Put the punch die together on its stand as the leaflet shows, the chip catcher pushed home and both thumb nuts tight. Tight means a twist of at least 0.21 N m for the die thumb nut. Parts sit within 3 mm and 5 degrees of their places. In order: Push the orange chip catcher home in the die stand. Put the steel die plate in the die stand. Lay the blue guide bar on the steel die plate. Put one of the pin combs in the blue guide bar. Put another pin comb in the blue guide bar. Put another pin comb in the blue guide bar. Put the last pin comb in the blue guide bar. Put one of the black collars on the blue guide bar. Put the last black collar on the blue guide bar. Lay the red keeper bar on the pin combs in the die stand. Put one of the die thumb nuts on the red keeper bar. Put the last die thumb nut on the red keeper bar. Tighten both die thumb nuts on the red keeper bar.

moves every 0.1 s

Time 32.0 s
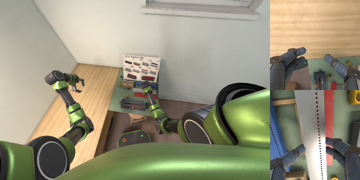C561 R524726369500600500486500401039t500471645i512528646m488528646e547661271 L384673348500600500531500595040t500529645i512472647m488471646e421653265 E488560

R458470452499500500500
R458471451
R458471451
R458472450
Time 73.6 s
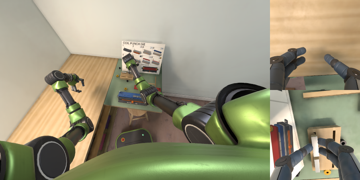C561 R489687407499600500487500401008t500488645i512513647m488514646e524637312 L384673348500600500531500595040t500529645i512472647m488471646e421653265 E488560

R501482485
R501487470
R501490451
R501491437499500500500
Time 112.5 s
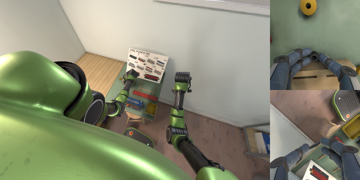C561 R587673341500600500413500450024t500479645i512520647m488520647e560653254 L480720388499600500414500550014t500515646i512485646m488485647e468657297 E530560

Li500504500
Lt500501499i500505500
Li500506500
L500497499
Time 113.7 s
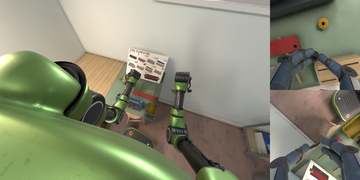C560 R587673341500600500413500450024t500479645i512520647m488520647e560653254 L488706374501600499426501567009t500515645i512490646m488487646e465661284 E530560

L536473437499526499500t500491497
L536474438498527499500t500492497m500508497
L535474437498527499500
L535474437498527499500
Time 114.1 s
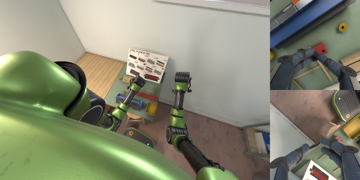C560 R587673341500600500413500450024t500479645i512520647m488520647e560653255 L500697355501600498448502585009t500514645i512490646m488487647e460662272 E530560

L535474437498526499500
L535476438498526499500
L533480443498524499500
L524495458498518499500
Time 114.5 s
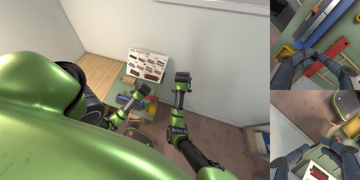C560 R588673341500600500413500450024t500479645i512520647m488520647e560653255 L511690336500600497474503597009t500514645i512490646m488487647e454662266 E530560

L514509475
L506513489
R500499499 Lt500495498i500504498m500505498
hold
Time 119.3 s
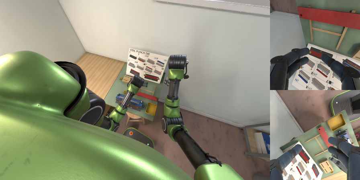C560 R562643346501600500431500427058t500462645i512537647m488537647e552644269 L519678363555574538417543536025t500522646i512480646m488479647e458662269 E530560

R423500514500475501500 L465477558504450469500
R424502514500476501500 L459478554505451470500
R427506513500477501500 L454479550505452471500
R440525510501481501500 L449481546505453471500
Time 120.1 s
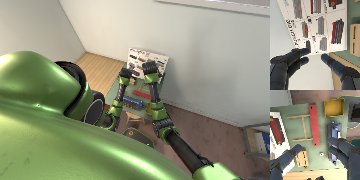C560 R527660354500600500465500406058t500462645i512537647m488537647e540646264 L488666396521539590462588470025t500522646i512480646m488479647e460662275 E530560

R497578499 L432490521505455473500
R499578498 L430492515505455473500
R500578498 L429495510505454473500
R501577498 L428498504505454473500
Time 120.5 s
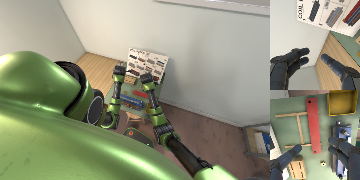C560 R525685354500600500465500406058t500462645i512537647m488537647e542651257 L465663402486534593506594467025t500522646i512480646m488479647e460662278 E530560

R501575498 L428500499505454472500
R501563498 L428503494505453472500
R501550497 L429505489505452471500
R501530498 L431508483505450470500
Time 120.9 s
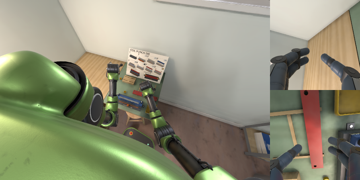C560 R526707354500600500465499406058t500462645i512537647m488537647e542652254 L442664402452539578548587486025t500522646i512480646m488479647e458662281 E530560

R501515498 L433510478506449469500
L438512474506448468500
L443513471507448468500
L449514469507448468500
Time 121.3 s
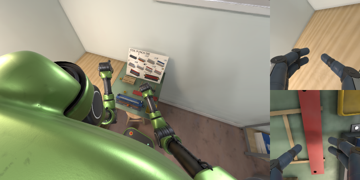C560 R526711354500600500465500406058t500462645i512537647m488537647e543653253 L420668394432556548572565526025t500522646i512480646m488479647e456661284 E530560

L455515468507449468500
L461515468507449467500
L466514469508449467500
L472512471508449466500
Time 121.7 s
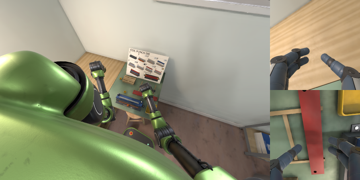C560 R526711354499600500465500406058t500462645i512537647m488537647e543653253 L407674383439578515563536569025t500522646i512480646m488479647e453660287 E530560

L477510473509450466500
L481508477509450466500
L484506479509450466500
L487505484510451466500
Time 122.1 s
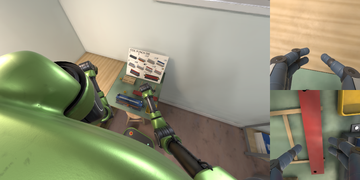C560 R526711354499600500465500406058t500462645i512537647m488537647e543653253 L401678375469595498524510596025t500522646i512480646m488479647e448659289 E530560

L489504488510454468500
L493503492507467476500
hold
hold
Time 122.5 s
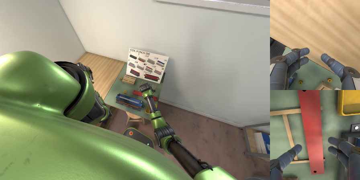C560 R526710354499600500465500406058t500462645i512537647m488537647e543653253 L398679373499600499485500599025t500522646i512480646m488479647e445659289 E530560

hold
L501499499501499500500
hold
hold
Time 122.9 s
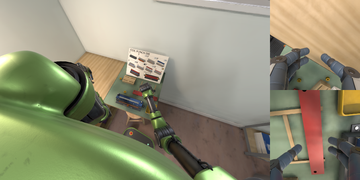C560 R526711354499600500465500406058t500462645i512537647m488537647e543653253 L398679373500600500483500599025t500522646i512480646m488479647e445659289 E530560

L500499498
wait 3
L501499498
hold
hold
L500510498
L500520498
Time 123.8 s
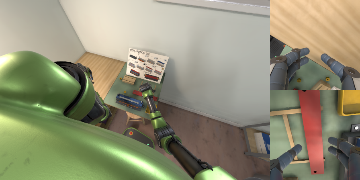C560 R526711354500600500465500406058t500462645i512537647m488537647e543653253 L399680372500600500483500599025t500522646i512480646m488479647e445659289 E530560

L500520497
L500513498
hold
hold
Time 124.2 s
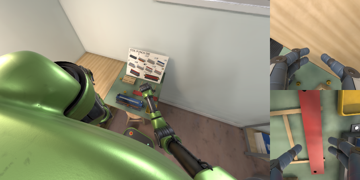C560 R526711354500600500465500406058t500462645i512537647m488537647e543653253 L398685372500600500483500599025t500522646i512480646m488479647e446660287 E530560

hold
hold
R500507500500499499500
R500515501
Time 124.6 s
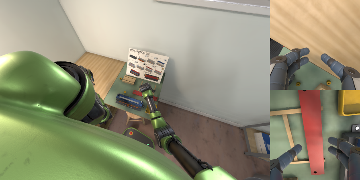C560 R526712354500600500465500406058t500462645i512537647m488537647e543653253 L398685372500600500483500599025t500522646i512480646m488479647e446660287 E530560

R500520501
R501520501
R501517500
R501513499
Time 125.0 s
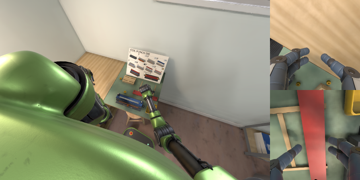C560 R526718354500600500466500406058t500462645i512537647m488537647e543652255 L398685372500600500483500599025t500522646i512480646m488479647e446660287 E530560

hold
hold
R500501498
hold
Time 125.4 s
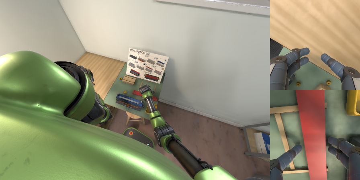C560 R526719354500600500466500406058t500462645i512537647m488537647e542652255 L398685372500600500483500599025t500522646i512480646m488479647e446660287 E530560

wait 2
Rt500504500i500496500m500496500
Rt500512500i500488500m500488500
Ri500488500m500488500
Rt500502500i500499499m500499499
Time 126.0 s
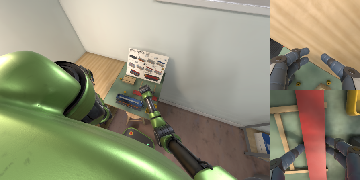C560 R526720354500600500466500406043t500470646i512530647m488530647e542652255 L398685372500600500483500599025t500522646i512480646m488479647e446660287 E530560

Rt500508498i500494498m500493498
R501498499t500520493i500484495m500484495
R500489499t500531487i500476492m500476492
R499477499t500529488
R492464497i500475492m500475492
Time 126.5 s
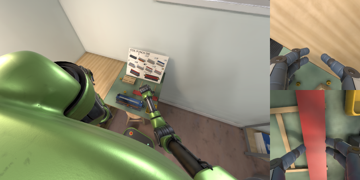C561 R526717354500600500466500406040t500472644i512529646m488529646e543652254 L398685372500600500483500599025t500522646i512480646m488479647e446660287 E530560

R482456493t500528489
R467457488
R454461483499500500500
R446467478
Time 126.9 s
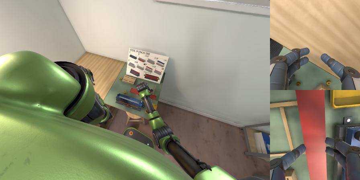C560 R517705351500600500466500406039t500472644i512529646m488529646e540652253 L398685372500600500483500599025t500522646i512480646m488479647e446660287 E530560

R442469475
R442470472499500501500
R443471471
R447475470499500501500
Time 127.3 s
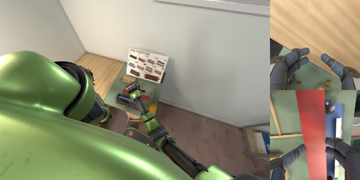C561 R499695344500600500466500406039t500472644i512529646m488529646e534652251 L398685372500600500483500599025t500522646i512480646m488479647e446660287 E530560

R452482472
R467495479499500500500
R481507488
R493510494
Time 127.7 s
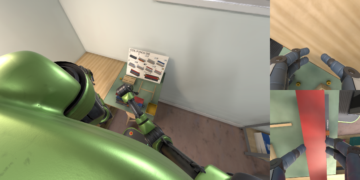C560 R487693337500600499466499406039t500472644i512529646m488529646e529651250 L399685372500600500483500599025t500522646i512480646m488479647e447660287 E530560

hold
hold
hold
hold
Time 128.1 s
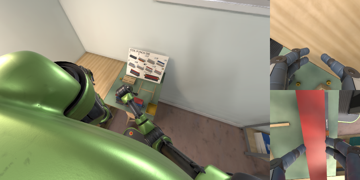C560 R486695336500600498466498406039t500472644i512529646m488529646e529651250 L399685372500600500483500599025t500522646i512480646m488479647e446660287 E530560

R500502501500498500500
R501505503
R501506504500498500500
R501506502
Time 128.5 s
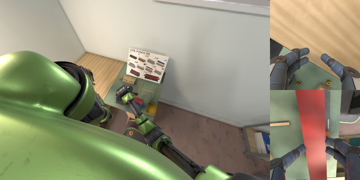C560 R486696337500600498467498406039t500472644i512529646m488529646e529651250 L399685372500600500483500599025t500522646i512480646m488479647e446660287 E530560

R500505500
R500505499
hold
hold
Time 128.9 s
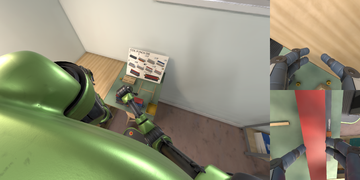C560 R486698338500600498468498405039t500472644i512529646m488529646e529651251 L399685372500600500483500599025t500522646i512480646m488479647e446660287 E530560

hold
hold
R501503498
R501507498
R501510498
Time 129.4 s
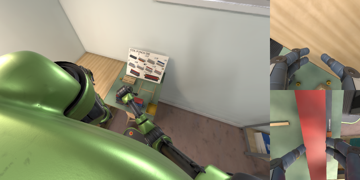C560 R486699338500600498468499405039t500473644i512529646m488529646e529651251 L399685372500600500483500599025t500522646i512480646m488479647e446660287 E530560

R500512498
R500512498 L500499499
hold
R500508499
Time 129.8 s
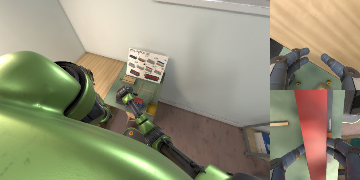C560 R486700339500600499468499405039t500473644i512529646m488529646e529651251 L398685373500600500483500599025t500522646i512480646m488479647e446660288 E530560

Rt500527490i500474492m500474491
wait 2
R500501498
R500496498
R500496499
R499496500
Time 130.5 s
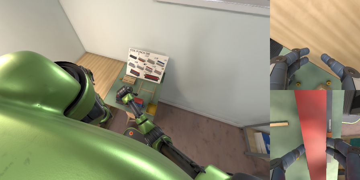C560 R486700338500600498468498405039t500473644i512529646m488529646e529651250 L398685372500600500483500599025t500522646i512480646m488479647e446660287 E530560

R499497500
R499499499
R499503499
R499508499
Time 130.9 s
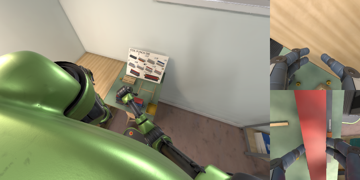C560 R486700338500600498468498405039t500472644i512529646m488529646e529651251 L398685372500600500483500599025t500522646i512480646m488479647e446660287 E530560

R499508499
hold
hold
hold
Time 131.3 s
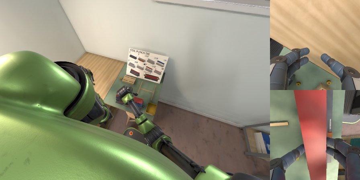C560 R486700339500600499468499405039t500473644i512529646m488529646e528651252 L398685373500600500483500599025t500522646i512480646m488479647e446660288 E530560

R500501499
R501496498t500528489i500475493m500475493
R501495498
R502496498
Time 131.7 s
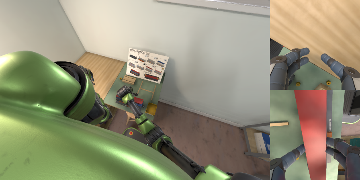C561 R486700338500600498468498405039t500473644i512529646m488529646e529651250 L398685372500600500483500599025t500522646i512480646m488479647e446660287 E530560

hold
R501499498
R501504498
R501508499
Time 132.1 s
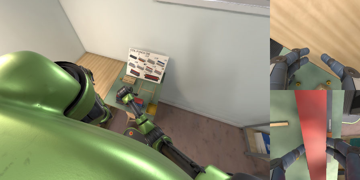C560 R487700338500600498468498405039t500473644i512529646m488529646e529651250 L399685372500600500483500599025t500522646i512480646m488479647e446660287 E530560

R501508499
hold
hold
R501507498499500500500
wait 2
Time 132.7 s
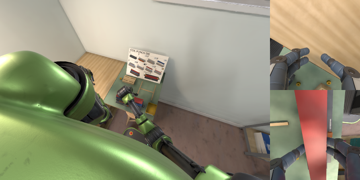C560 R486700338500600499468499405039t500473643i512530646m488529646e529651251 L398685373500600500483500599025t500522646i512480646m488479647e446660288 E530560

R501501498
R500496498
R499495499
R498496500
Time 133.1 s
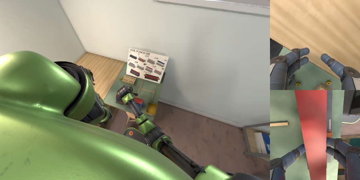C561 R486700338500600498468498405039t500473644i512530647m488530647e529651250 L398685372500600500483500599025t500522646i512480646m488479647e446660287 E530560

R497497500
R497499499
R498503499
R498507500
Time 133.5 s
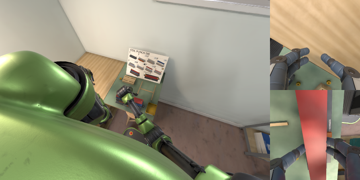C560 R486700338500600498468498405039t500473644i512530647m488530647e528651251 L398685372500600500483500599025t500522646i512480646m488479647e446660287 E530560

R498507500
R498504500
hold
hold
R500498499500501500500
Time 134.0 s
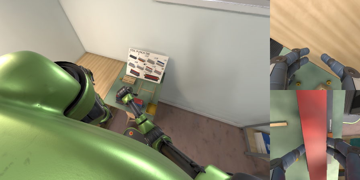C560 R486702338500600498467498405039t500473644i512530647m488530647e528651251 L398685373500600500483500599025t500522646i512480646m488479647e446660288 E530560

R501497498500502500500
R501496498
R501497498
R501499498
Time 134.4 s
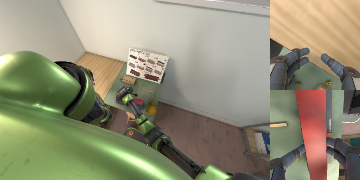C561 R487701337500600498466498406039t500473644i512530647m488530647e529651250 L398685372500600500483500599025t500522646i512480646m488479647e446660287 E530560

R500502499
R500503499
R500503499
hold
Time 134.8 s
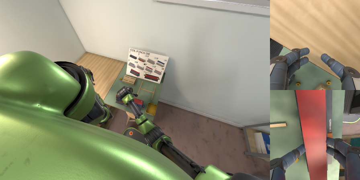C560 R486703338500600498466498406039t500473644i512530647m488530647e529651250 L398685372500600500483500599025t500522646i512480646m488479647e446660287 E530560

hold
Rt500527490i500474491m500474491
hold
R501500499
hold
